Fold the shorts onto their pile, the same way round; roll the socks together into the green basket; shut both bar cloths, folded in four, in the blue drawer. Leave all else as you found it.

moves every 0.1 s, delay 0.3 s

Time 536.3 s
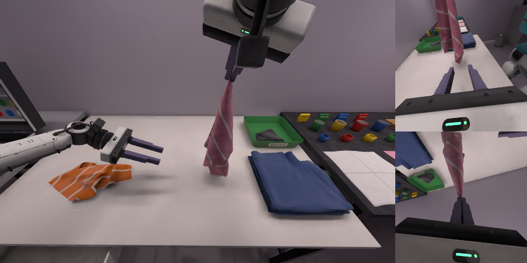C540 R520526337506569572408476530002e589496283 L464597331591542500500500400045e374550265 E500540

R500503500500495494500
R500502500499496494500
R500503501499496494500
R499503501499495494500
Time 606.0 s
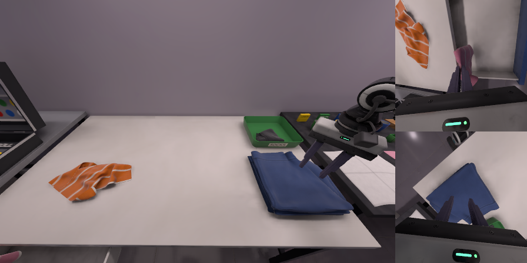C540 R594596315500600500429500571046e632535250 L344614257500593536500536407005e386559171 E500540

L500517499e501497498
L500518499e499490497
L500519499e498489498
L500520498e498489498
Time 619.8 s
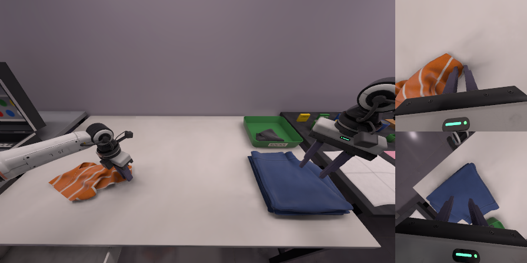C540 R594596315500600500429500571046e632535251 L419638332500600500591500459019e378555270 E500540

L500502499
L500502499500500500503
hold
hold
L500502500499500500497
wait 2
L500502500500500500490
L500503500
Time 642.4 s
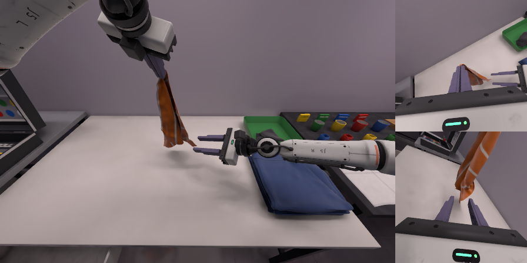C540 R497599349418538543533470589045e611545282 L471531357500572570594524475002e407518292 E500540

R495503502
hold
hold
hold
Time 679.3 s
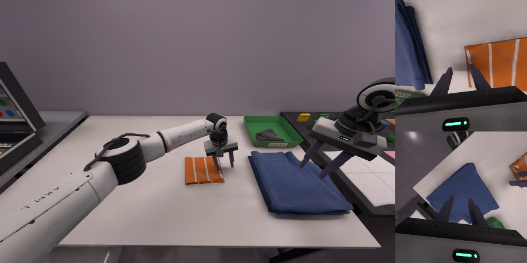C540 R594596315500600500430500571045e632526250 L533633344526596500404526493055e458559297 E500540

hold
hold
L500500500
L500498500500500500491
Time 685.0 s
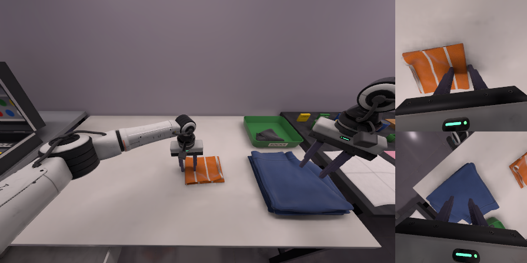C540 R594596315500600500430500571045e632525250 L488637343500600500400500494046e428558299 E500540

hold
L500502500500500500488
hold
hold
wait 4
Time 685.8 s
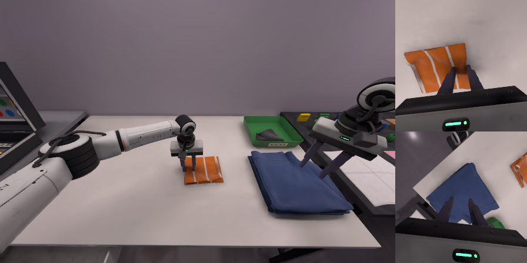C540 R594596315500600500430500571045e632525250 L488637343501600500400501494034e428558299 E500540

L499503500
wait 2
L499503500500500501490
L499502499500500501490
L499502499500500501490
L499503500
hold
L498503500500500501497
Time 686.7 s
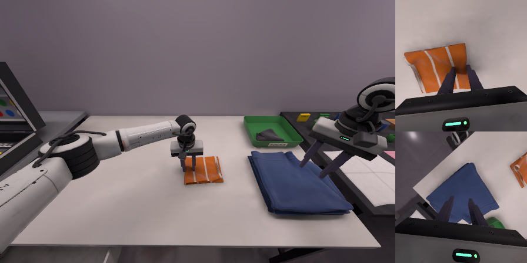C540 R594596315500600500430500571045e632525250 L488637343501600500400501494034e428558299 E500540

hold
hold
hold
L498502500
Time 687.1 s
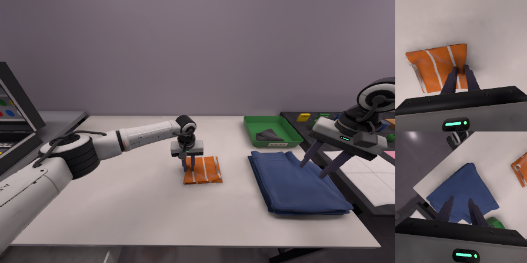C540 R594596315500600500430500571045e632525250 L488637343501600501400501494024e428558299 E500540

hold
L498503500
hold
hold
L498503500499500500490
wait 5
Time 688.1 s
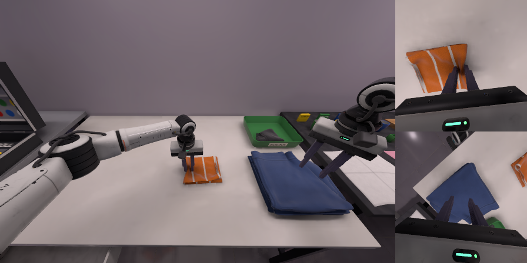C540 R594596315500600500430500571045e632525250 L488637343501600500400501494022e428558299 E500540

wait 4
L499503500500500501494
L499503500500500501494
L499502500500500500494
hold
L500503500
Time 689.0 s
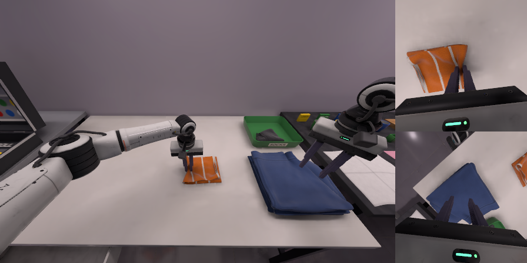C540 R594596315500600500430500571045e632525250 L488637343500600500400500494013e428558299 E500540

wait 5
L500502499
hold
L500503500
hold
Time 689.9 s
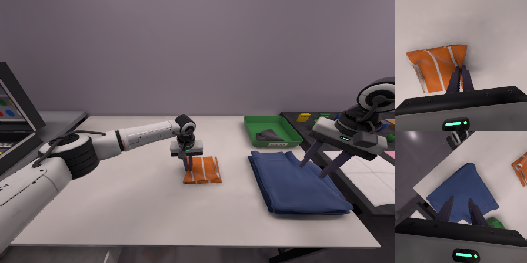C540 R594596315500600500430500571045e632525250 L488637343501600500400501494008e428558299 E500540

hold
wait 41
L501495500
L503486500500499501500
L504480500
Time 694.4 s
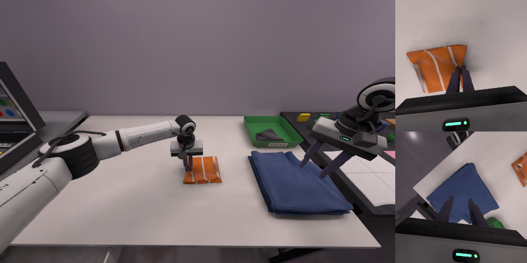C540 R594596315500600500430500571045e632525250 L488637343501600500400501494008e428558299 E500540

L505478499
L505477500
L506476500499499500490
L508476499
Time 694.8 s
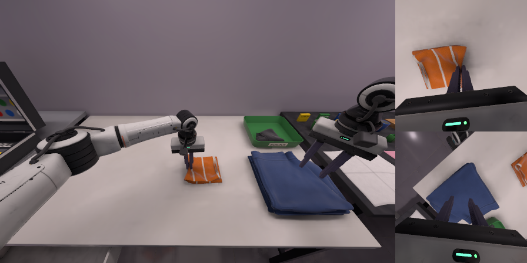C540 R594596315500600500430500571045e632525250 L489630343500600500400500493006e429554300 E500540

L510475498500499501500
L510474498500499501500
L509473498500498500500
L505472498500497500500
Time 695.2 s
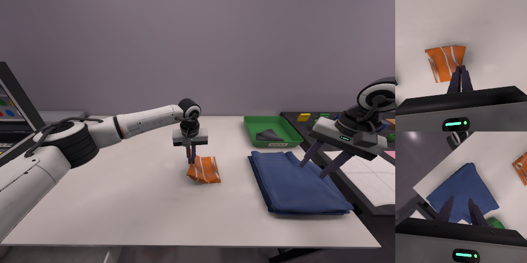C540 R594596315500600500430500571045e632525250 L493619343499600500400499492005e431549301 E500540

L501471496500496500500
L496471495500494500500
L491472495499493500500
L488474495499493500500
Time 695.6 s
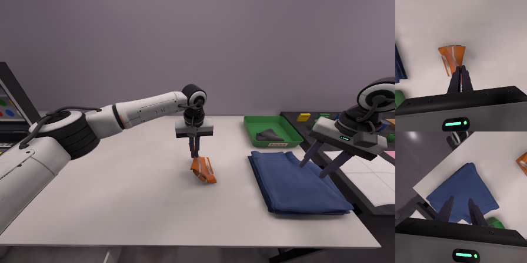C540 R594596315500600500430500571045e632525250 L496608342499600500401499488005e433545301 E500540

L486478494500493500500
L485483494501493500500
L484486495502492500500
L482490495502492500500
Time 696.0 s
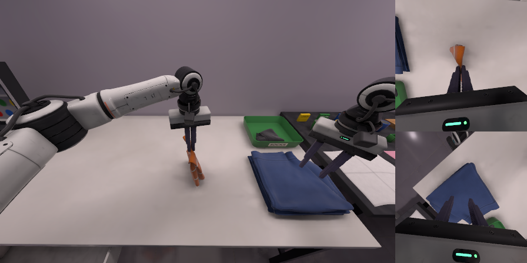C540 R594596315500600500430500571045e632525250 L491595339500600500403500477005e427538301 E500540

L480492495501492500500
L479493495501492500500
L480495496502493500500
L488497498501496500500
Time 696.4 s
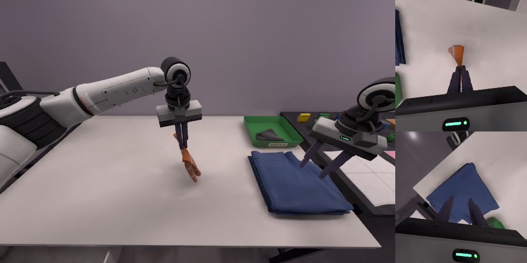C540 R594596315500600500430500571045e632525250 L484591337500600503406501467005e420536300 E500540

L496499499
hold
hold
hold
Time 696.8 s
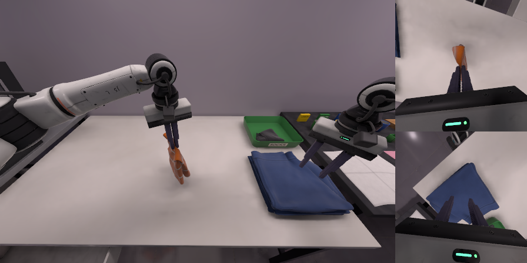C540 R594596315500600500430500571045e632525250 L477589336500600505409502460005e413536297 E500540

hold
hold
hold
hold
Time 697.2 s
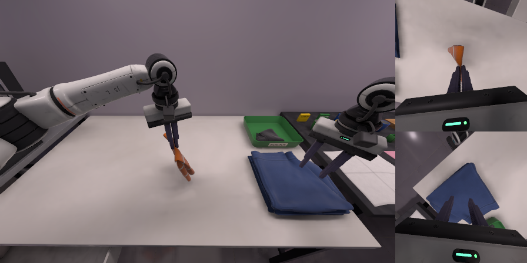C540 R594596315500600500430500571045e632525250 L477589335499600505408501460005e412535297 E500540

hold
hold
hold
hold
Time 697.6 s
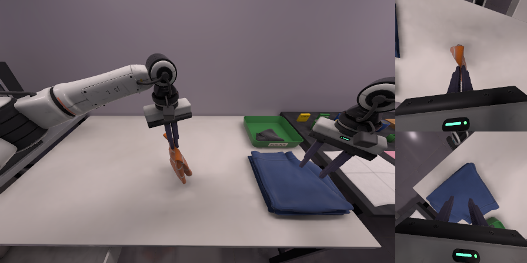C540 R594596315500600500430500571045e632525250 L477589335500600505408501460005e412535297 E500540

hold
hold
hold
hold
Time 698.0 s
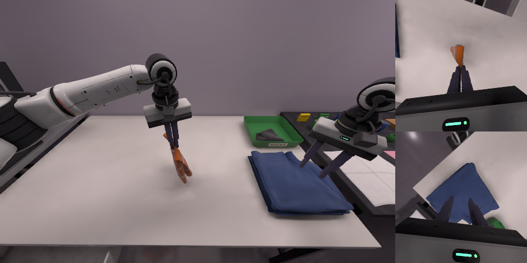C540 R594596315500600500430500571045e632525250 L477589335500600505408501460005e412535297 E500540

hold
hold
hold
hold
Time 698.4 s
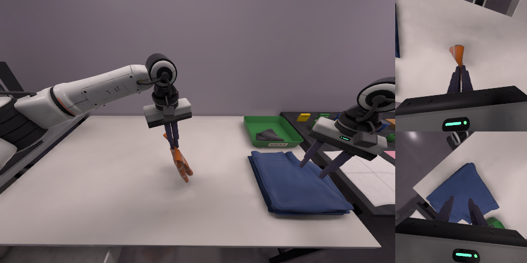C540 R594596315500600500430500571045e632525250 L477589335500600505408501460005e412535297 E500540

hold
hold
hold
hold
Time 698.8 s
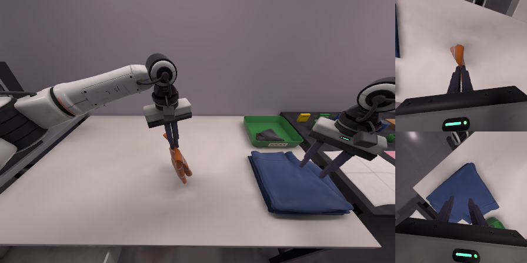C540 R594596315500600500430500571045e632525250 L477589335500600505408501460005e412535297 E500540

hold
hold
hold
hold
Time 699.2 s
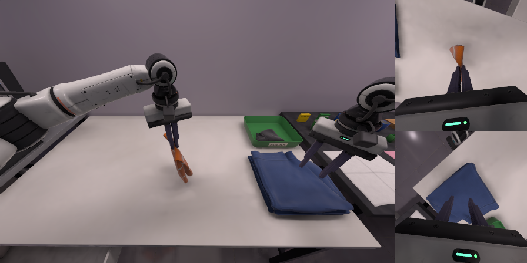C540 R594596315500600500430500571045e632525250 L477589335500600505408501460005e412535297 E500540

hold
hold
hold
hold
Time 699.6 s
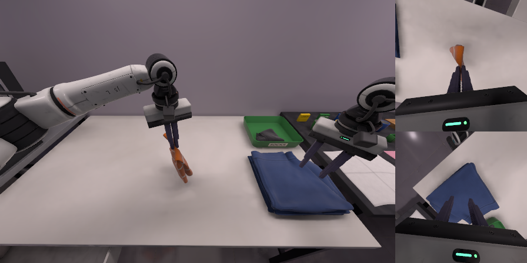C540 R594596315500600500430500571045e632525250 L477589335500600505408501460005e412535297 E500540

hold
hold
hold
B500500501
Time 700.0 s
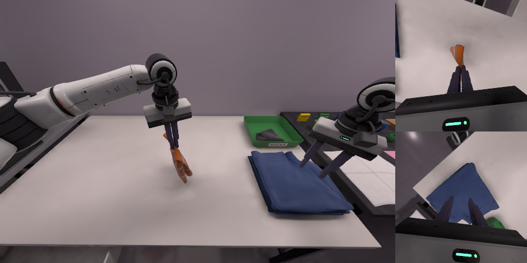C540 R594596315500600500430500571045e632525250 L477589335500600505408501460005e412535297 E500540

B500500507
B500500516
B500500527
R499500501 L499500500 B500500536
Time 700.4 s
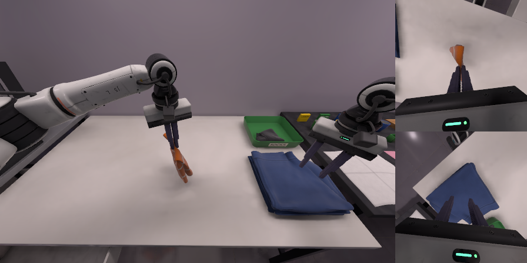C540 R594596315500600500430500571045e632525250 L477589335499600505408501460005e413535298 E500540

L499500500500499500500 B500500544
L499500500 B500500551
R499500500 B500500559
L499500500 B500500565
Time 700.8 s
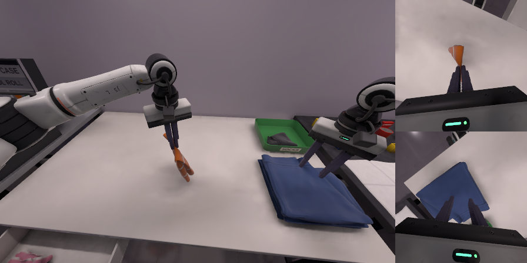C540 R594596315500600500430500571045e632525248 L477589335499600505409501460005e414535299 E500540

B500500570
B500500574
B500500577
B500500579
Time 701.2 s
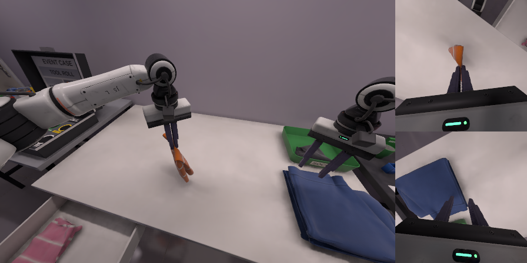C540 R594596315500600500430500571045e631525250 L477589335499600505409501459005e412535297 E500540

B500500580
B500500579
B500500576
B500500573
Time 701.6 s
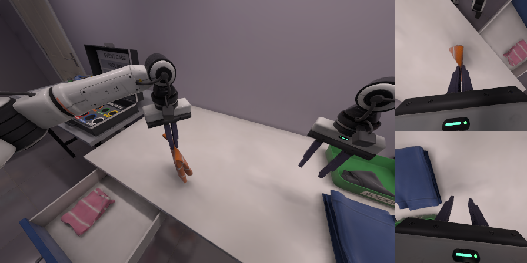C540 R594596315500600500430500571045e631525250 L477589335500600505409501459005e412536297 E500540

B500500569
B500500564
B500500558
B500500551
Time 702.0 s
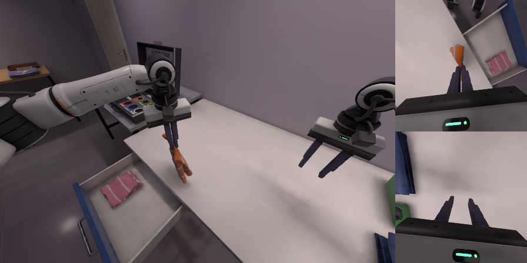C540 R594596315500600500430500571045e632525247 L477589335500600505409501459005e414536299 E500540

B500500543
L501500500 B500500534
R501500500 B500500525
B500500516
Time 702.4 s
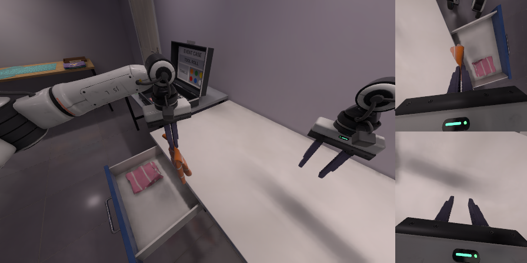C540 R594596315500600500430500571045e631525250 L477589335500600505409502459005e412536297 E500540

R501500499 L501500500
hold
hold
hold
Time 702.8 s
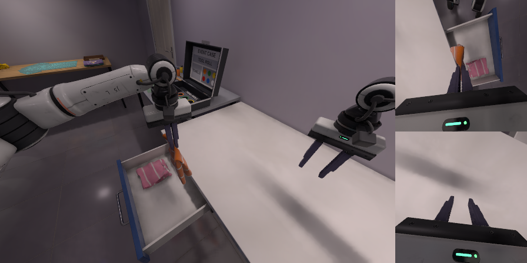C540 R594596315500600500430500571045e632525250 L477589335500600505409501459005e413536297 E500540

hold
hold
hold
hold
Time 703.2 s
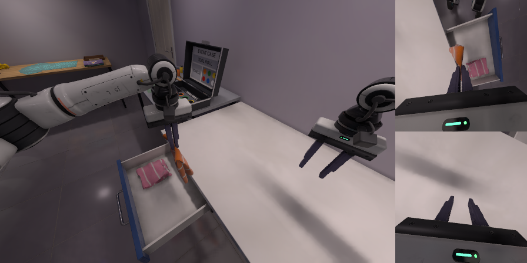C540 R594596315500600500430500571045e632525250 L477589335499600505409501459005e413536297 E500540

hold
hold
hold
hold
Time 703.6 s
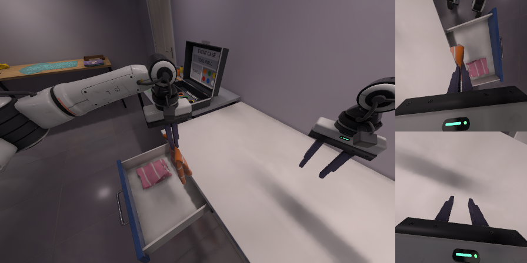C540 R594596315500600500430500571045e632525250 L477589335499600505409501459005e413536297 E500540

hold
hold
hold
hold
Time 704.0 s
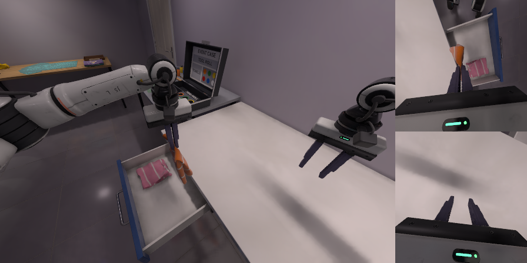C540 R594596315500600500430500571045e632525250 L477589335499600505409501459005e413536297 E500540

hold
hold
hold
hold
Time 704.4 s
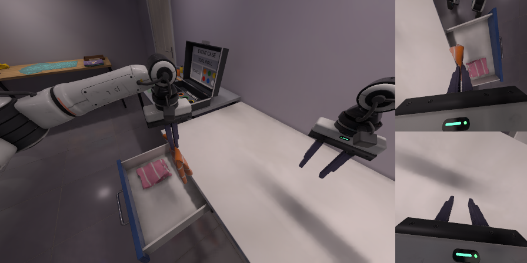C540 R594596315500600500430500571045e632525250 L477589335499600505409501459005e413536297 E500540

hold
hold
L498505495501498498500
L497511490501497495500
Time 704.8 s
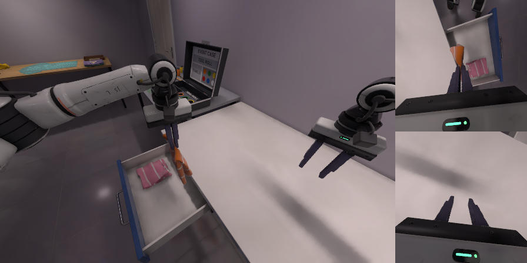C540 R594596315500600500430500571045e632525250 L477589335499600505409501459005e413536297 E500540

L496514488501496494500
L496515489501496494500
L497516490501496494500
L497517490501496493500
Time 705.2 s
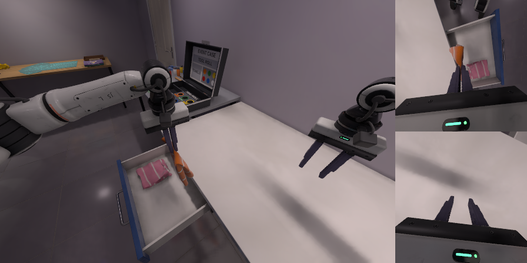C540 R594596315500600500430500571045e632525250 L476593332505600506411507456005e407539295 E500540

L498519491502496493500
L498520493502497494500
L499522493502498494500
L500524494503498494500
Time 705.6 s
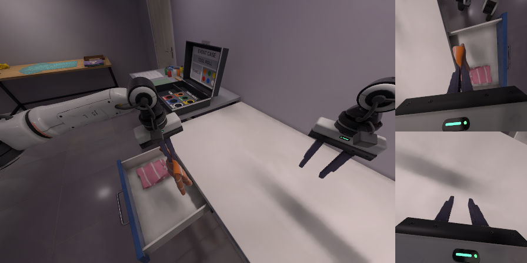C540 R594596315500600500430500571045e632525250 L475601328514599510414517451005e398545290 E500540

L500524495503497494500
L499524496503497494500
L499524498503498495500
L500523499503499495500
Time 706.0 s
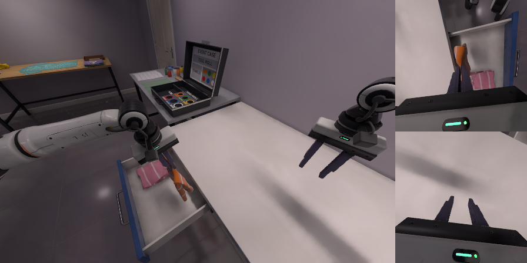C540 R594596315500600500430500571045e632525250 L475611325522597514418526449005e392551285 E500540

L500522500
L500521500501500498500
L501520501501500498500
L501518501502499498500
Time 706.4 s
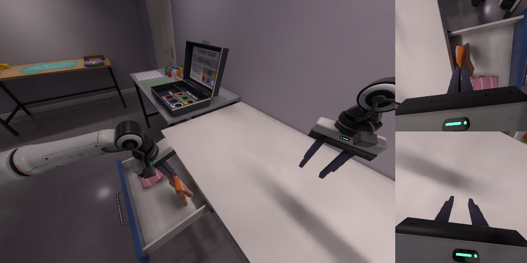C540 R594596315500600500430500571045e632525250 L474620324528594518421533449005e388556280 E500540

L502517501502499498500
L502515501501500498500
L501509501
L500503500
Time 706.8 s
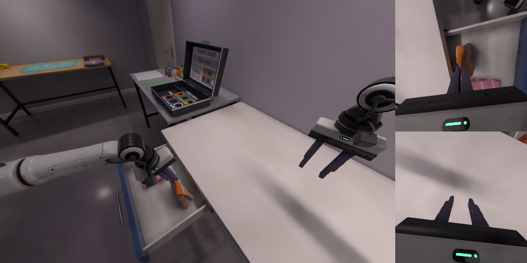C540 R594596315500600500430500571045e632525250 L475630325531593520422536449005e387561278 E500540

hold
hold
hold
hold
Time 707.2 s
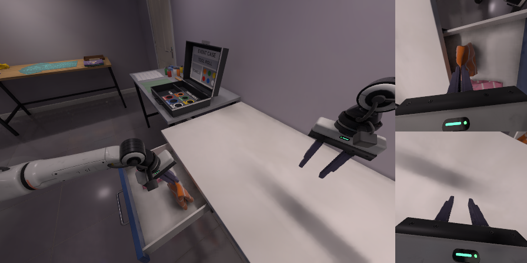C540 R594596315500600500430500571045e632525250 L475632325531593520422537450005e387562277 E500540

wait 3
L497504498
L494507496
L493508495500500501500
L493508495
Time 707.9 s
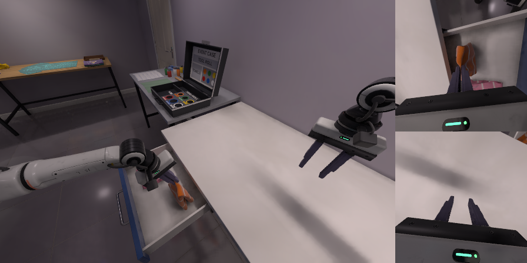C540 R594596315500600500430500571045e632525250 L475632325531593520422537449005e387562277 E500540

L492509495499499501500
L491510495499499501500
L491510494499500502500
L491510494499500502500
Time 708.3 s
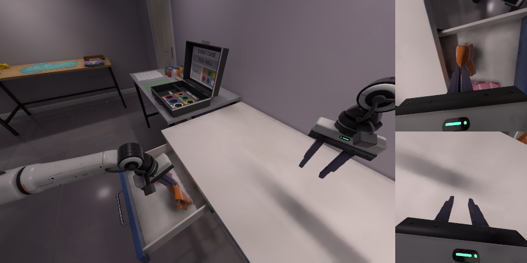C540 R594596315500600500430500571045e632525250 L472636323530593520422536449005e385563275 E500540

L491511494499500502500
L490512494499500502500
L490512494498500502500
L490511494498500502500
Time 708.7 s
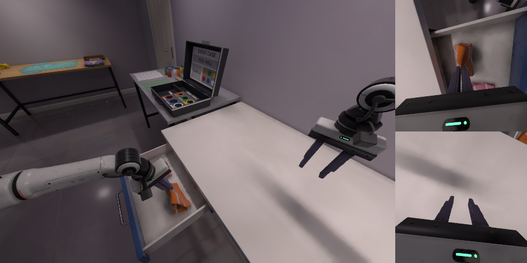C540 R594596315500600500430500571045e632525250 L468640320528594518421533449005e384564273 E500540

L490512493499499502500
L489513493499499503500
L490513493498500503500
L490512494498500503500
